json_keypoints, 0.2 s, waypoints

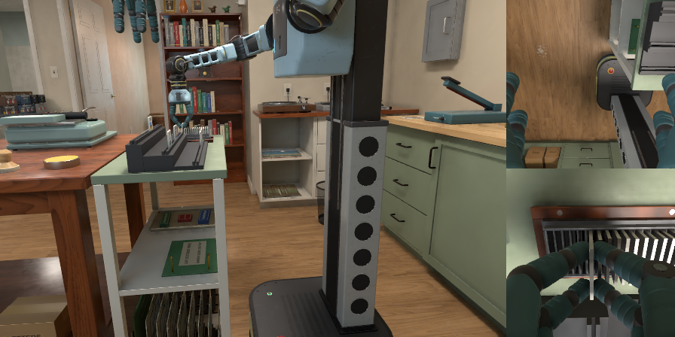R 439 -354 870, -2 0 -100, -100 -1 2, 0, tips 19 -6 130, 19 7 131, -19 7 131, -19 -6 131. L 438 269 1114, 0 0 -100, 0 -100 0, 112, tips 19 66 131, 19 -66 131, -19 -66 131, -19 66 131. Base. Camera 293 964 1005, -9 -97 -24, -99 10 -2
{"right": {"points": [441.5, -354.7, 989.5, 449.4, -354.2, 869.4, 429.4, -354.3, 869.7], "thumb": [18.9, -6.0, 130.3], "index": [18.6, 7.5, 130.6], "middle": [-18.6, 7.5, 130.7], "ring": [-18.6, -6.0, 130.8]}, "left": {"points": [438.2, 268.8, 1234.0, 438.0, 203.0, 1114.0, 438.0, 334.7, 1114.1], "thumb": [18.6, 66.1, 131.0], "index": [18.6, -66.1, 131.1], "middle": [-18.6, -66.1, 131.1], "ring": [-18.6, 66.1, 131.0]}, "base": [0.0, 0.0, 0.000]}

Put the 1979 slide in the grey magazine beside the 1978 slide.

{"right": {"points": [440.2, -353.0, 989.9, 448.6, -352.5, 869.7, 427.5, -352.6, 870.1], "thumb": [18.9, -9.0, 130.3], "index": [18.6, 10.5, 130.6], "middle": [-18.6, 10.5, 130.7], "ring": [-18.6, -9.1, 130.8]}, "left": {"points": [438.3, 268.9, 1234.0, 438.0, 203.1, 1114.0, 438.0, 334.8, 1114.0]}, "base": [-0.1, -0.1, 0.000]}
